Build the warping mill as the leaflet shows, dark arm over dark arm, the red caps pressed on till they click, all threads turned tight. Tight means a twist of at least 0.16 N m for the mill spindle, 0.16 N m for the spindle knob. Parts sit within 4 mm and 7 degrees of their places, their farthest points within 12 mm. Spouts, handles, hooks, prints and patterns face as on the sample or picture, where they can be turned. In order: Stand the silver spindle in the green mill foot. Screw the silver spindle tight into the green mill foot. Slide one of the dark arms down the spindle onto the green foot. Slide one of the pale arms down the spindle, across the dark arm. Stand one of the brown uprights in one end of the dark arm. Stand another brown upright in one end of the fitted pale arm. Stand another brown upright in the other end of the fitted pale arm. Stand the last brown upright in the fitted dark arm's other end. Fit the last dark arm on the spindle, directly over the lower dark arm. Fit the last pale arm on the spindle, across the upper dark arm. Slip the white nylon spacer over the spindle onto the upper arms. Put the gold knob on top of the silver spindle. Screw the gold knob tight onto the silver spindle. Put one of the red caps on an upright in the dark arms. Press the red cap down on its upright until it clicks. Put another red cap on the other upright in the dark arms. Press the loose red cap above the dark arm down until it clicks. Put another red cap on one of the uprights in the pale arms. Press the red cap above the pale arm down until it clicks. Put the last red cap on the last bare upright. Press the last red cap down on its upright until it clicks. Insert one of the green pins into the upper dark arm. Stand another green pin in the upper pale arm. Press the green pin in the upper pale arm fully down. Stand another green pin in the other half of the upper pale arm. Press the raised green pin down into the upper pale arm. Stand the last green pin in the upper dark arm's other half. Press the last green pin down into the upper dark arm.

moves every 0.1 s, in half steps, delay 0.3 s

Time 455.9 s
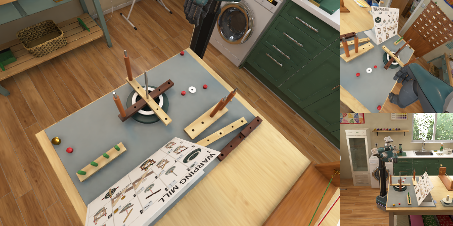C565 R542603400510599509435513426036t515521624i521573626m504572625r487573622l472575609e477557452

B541544476
B537539479
B532534482
B526529484
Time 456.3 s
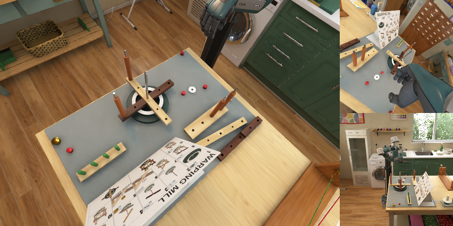C565 R556603385510599509429513431036t515521624i521573626m504572625r487573622l472575609e495557442

B520522488
B513514492
B506507496
hold
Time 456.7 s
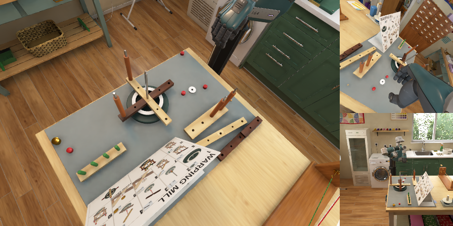C565 R564603374511599508425513435036t515521624i521573626m504572625r487573622l472575609e508557434

hold
hold
hold
hold
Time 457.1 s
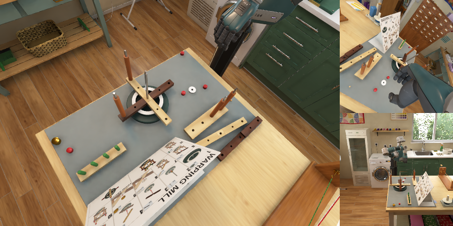C565 R565603373511599508425513436036t515521624i521573626m504572625r487573622l472575609e511557432

hold
hold
hold
R504484500500504500500
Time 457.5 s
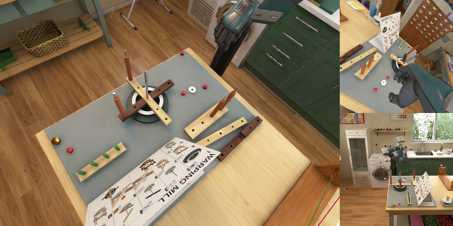C565 R566603372511599508425513436036t515521624i521573626m504572625r487573622l472575609e511557431

R504472492500510500500
R505480474500514502500
R504498456500518502500
R505518434500522500500
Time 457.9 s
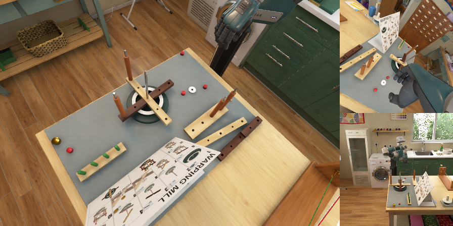C565 R566601372511599508423513437036t515521624i521573626m504572625r487573622l472575609e511556431

R505532418500526500500e536490443
R504540408500528502500
R506540408498530502500
R506540408498528500500
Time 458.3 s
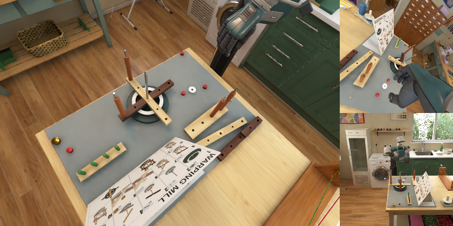C565 R566602360512599507415513450036t515521624i521573626m504572625r487573622l472575609e517553424

R507540412498528500500
R505544430498526502500e546516442
R504548452498520502500e534516457
R503544478498514500500e517518473
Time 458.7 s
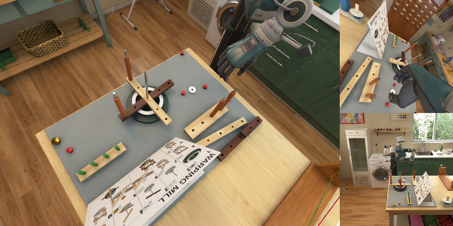C565 R567611339512599505406513469036t515521624i521573626m504572625r487573622l472575609e527553408

R502536496498508500500
R500520502500504500500
hold
hold
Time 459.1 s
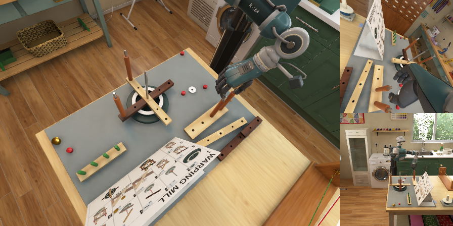C565 R567621330512599503402512482036t515521624i521573626m504572625r487573622l472575609e535557398

hold
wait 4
R504510502
R504524502498500500500
R504538502
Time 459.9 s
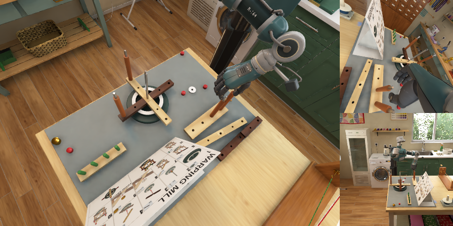C565 R567623330512599503402512483036t515521624i521573626m504572625r487573622l472575609e535558397

R502548502
R502556502
R502562502e500524488
R504562502e502524488
